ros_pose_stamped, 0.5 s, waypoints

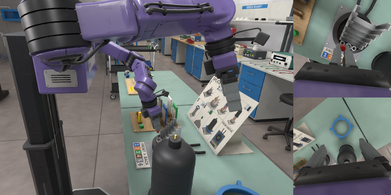R 532 -417 394, 32 -11 -94, -35 -94 0, 94. L 406 -90 123, 28 9 -96, 29 -96 -1, 12. Base. Camera 250 -860 583, 13 92 -38, 99 -13 2
right_pose: {position: {x: 0.5321, y: -0.4172, z: 0.3942}, orientation: {x: 0.969, y: -0.173, z: 0.172, w: 0.028}}
right_gripper: {position: 0.0940}
left_pose: {position: {x: 0.4060, y: -0.0899, z: 0.1228}, orientation: {x: -0.978, y: -0.143, z: -0.147, w: 0.027}}
left_gripper: {position: 0.0123}
base: {forward: 0.0000, left: 0.0000, turn_left: 0.000}

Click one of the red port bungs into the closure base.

right_pose: {position: {x: 0.5317, y: -0.4162, z: 0.3948}, orientation: {x: 0.969, y: -0.173, z: 0.172, w: 0.029}}
left_pose: {position: {x: 0.4099, y: -0.0904, z: 0.1028}, orientation: {x: -0.978, y: -0.142, z: -0.148, w: 0.022}}
left_gripper: {position: 0.0000}
base: {forward: 0.0000, left: 0.0000, turn_left: -0.001}
